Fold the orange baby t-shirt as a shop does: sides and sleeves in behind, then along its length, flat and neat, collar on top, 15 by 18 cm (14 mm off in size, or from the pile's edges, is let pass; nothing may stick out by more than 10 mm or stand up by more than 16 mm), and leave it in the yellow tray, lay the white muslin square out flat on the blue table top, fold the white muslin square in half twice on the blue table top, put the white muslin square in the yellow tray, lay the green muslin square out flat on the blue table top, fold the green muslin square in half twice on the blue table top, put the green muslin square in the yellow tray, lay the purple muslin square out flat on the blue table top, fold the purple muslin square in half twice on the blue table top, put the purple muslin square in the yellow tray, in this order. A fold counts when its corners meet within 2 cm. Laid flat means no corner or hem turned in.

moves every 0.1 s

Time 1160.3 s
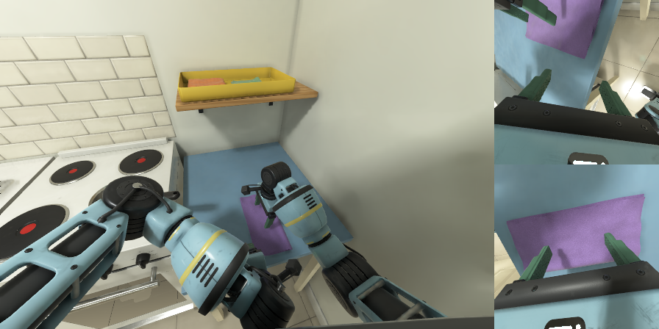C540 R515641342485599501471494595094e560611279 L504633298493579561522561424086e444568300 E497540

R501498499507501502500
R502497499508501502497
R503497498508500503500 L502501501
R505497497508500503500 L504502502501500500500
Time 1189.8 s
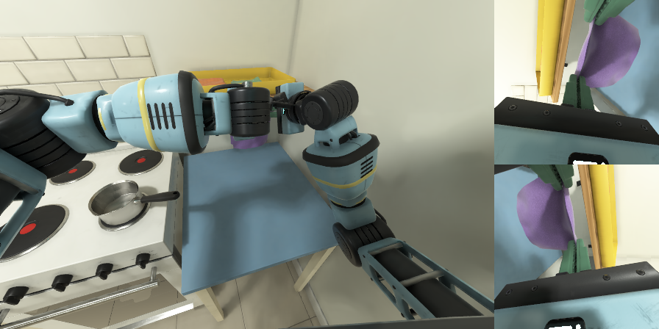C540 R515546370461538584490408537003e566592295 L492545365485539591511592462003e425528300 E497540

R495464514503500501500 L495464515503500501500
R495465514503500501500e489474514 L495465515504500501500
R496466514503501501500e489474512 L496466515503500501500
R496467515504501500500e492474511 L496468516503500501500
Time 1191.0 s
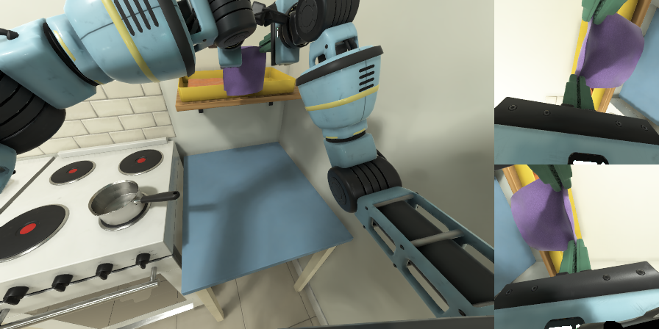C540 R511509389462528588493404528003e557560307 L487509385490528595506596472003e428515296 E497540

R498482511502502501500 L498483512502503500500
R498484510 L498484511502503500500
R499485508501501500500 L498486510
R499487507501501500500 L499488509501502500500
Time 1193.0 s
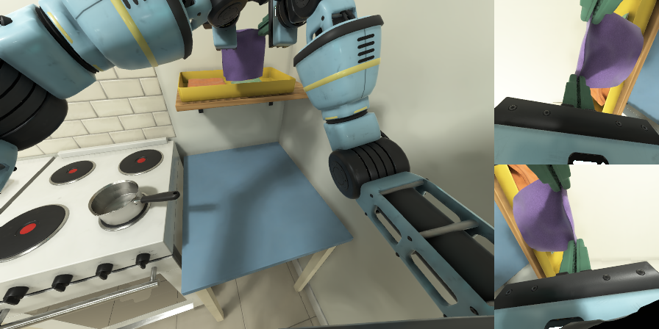C540 R510501394464526590495403526003e555550308 L487501390495526596505596474003e430513295 E497540

hold
hold
hold
hold
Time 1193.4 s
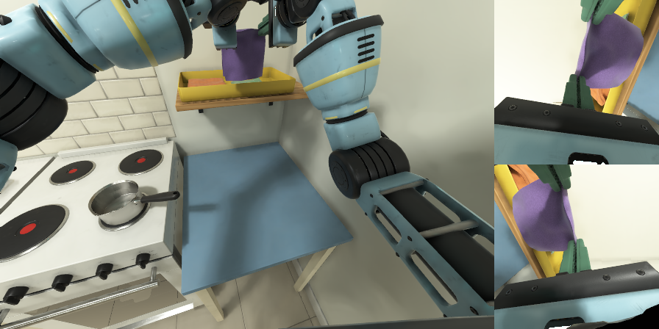C540 R510501394464526590495403526003e555550308 L487501390495526596505596474003e431513295 E497540

hold
hold
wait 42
B505496502
B515489504
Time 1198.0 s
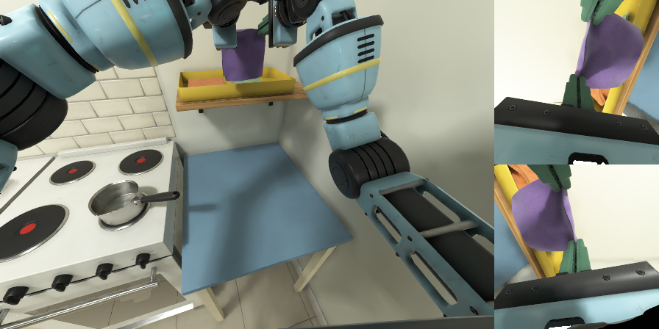C540 R510501394464526590495403525003e555550309 L487501390495526596505597474003e431513296 E497540

B525481507
B534475510
B540470512
B544468513
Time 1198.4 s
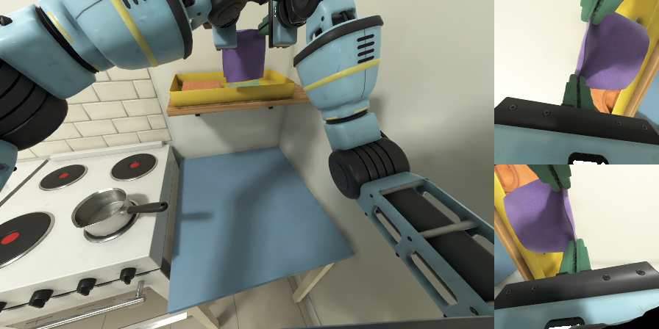C540 R510501394464526590495403526003e556550311 L487501390495526596505596474003e432513298 E497540

B544468513
B541470512
B535474510
B528480508
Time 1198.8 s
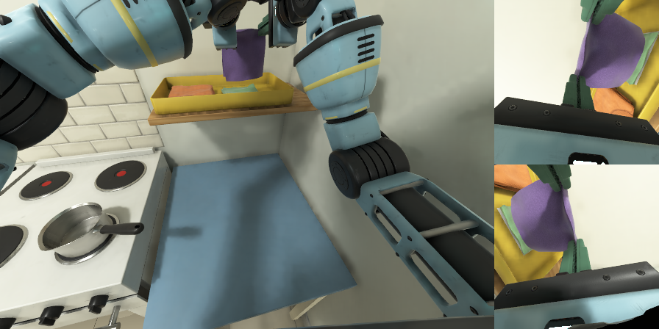C540 R510501394464526590495404526003e554550307 L487501390495526596505596474003e430513294 E497540

L498499497 B519487506
B508494503
hold
hold
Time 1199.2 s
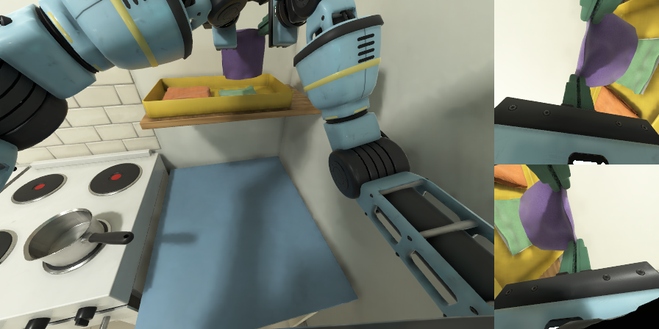C540 R510501394464526590495404526003e554550307 L487501390494526596505596474003e430513294 E497540

hold
hold
hold
hold
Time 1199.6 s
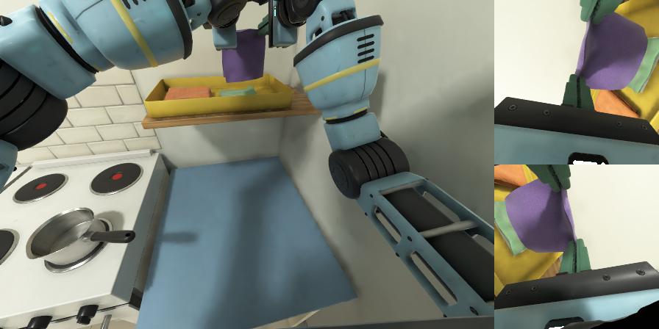C540 R510501394464526590495404526003e555550308 L487501390495526596505596474003e430513295 E497540

hold
hold
hold
R500501501 L500501501
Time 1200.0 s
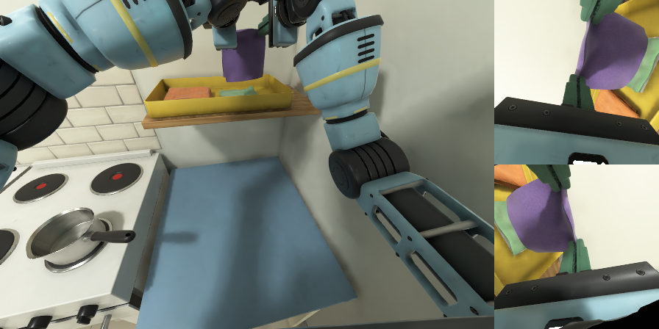C540 R510501394464526590495403526003e555550308 L487501390495526596505596474003e430513295 E497540

hold
hold
hold
R500500501 L500500501
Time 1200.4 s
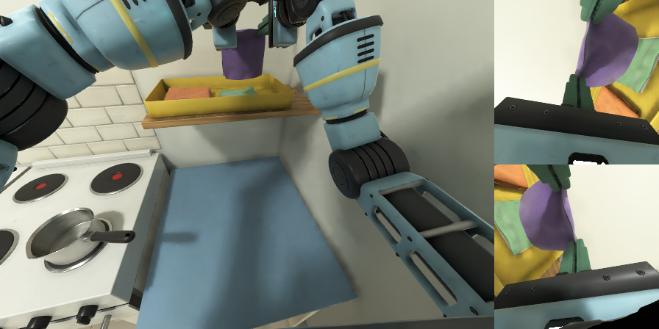C540 R510501394464526590495403526003e555550308 L487501390495526596505596474003e430513295 E497540

R498500506501500500500 L499500506501500500500
R497500512502500500500 L497501512502500500500
R495502518503500501500 L495502518503500501500
R494503522504500501500 L494502522504500501500
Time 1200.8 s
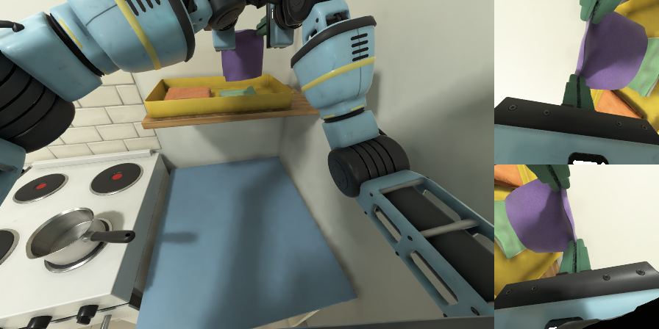C540 R509501398464523590495403523003e554549308 L485501395494524597505597476003e432515296 E497540

R494504525505500501500 L494503525505500501500
R494505526505500501500 L494505527505500501500
R494507527504500501500 L495507527505500501500
R494508526504500501500 L494508526504500501500
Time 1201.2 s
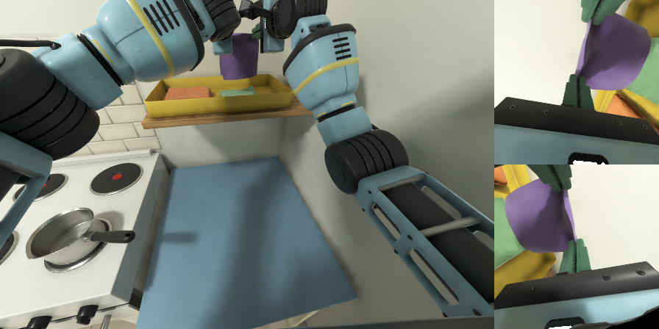C540 R506503408464518591496402518003e551546308 L483503405494518598504598482003e437519298 E497540

R495510523504500500500 L495510523504500500500
R496511521503500500500 L496510520503500500500
R497509517503500501500 L497510517503500501500
R498508512 L497507513
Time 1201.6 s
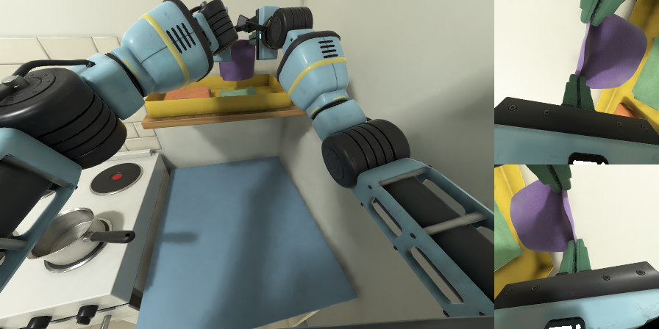C540 R504507419463513592497401513003e548541307 L481507415494513599503599487003e444523299 E497540

R499505507 L498504507
hold
L501500499
hold
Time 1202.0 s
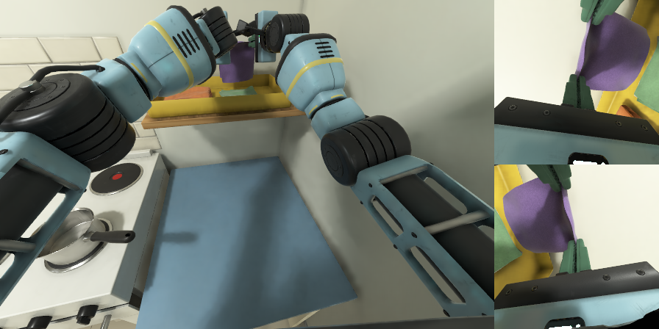C540 R504509421463512592498401512003e547540307 L481508417494512599502599488003e446524299 E497540

hold
hold
hold
hold
